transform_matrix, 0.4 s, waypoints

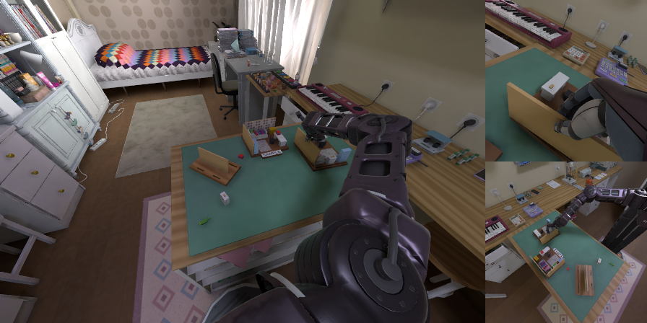R 405 -685 112, 33 -9 -94, -27 -96 0, 1, tips 12 31 105, 20 46 105, 5 44 105, -8 36 47, -18 35 43. Base. Head -38 46. Camera 114 -54 601, 55 -43 -72, -62 -79 0
matrix: 0.904 -0.266 0.335 0.405 -0.251 -0.964 -0.088 -0.685 0.346 -0.005 -0.938 0.112; gripper: 0.001; thumb: 0.012 0.031 0.105; index: 0.020 0.046 0.105; middle: 0.005 0.044 0.105; ring: -0.008 0.036 0.047; little: -0.018 0.035 0.043
base: 0.000 0.000 0.000
head: -0.665 0.804

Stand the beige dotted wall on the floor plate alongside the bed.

matrix: 0.890 -0.266 0.371 0.401 -0.245 -0.964 -0.104 -0.684 0.385 0.002 -0.923 0.108; gripper: 0.000; thumb: 0.011 0.046 0.099; index: 0.019 0.040 0.103; middle: 0.004 0.036 0.101
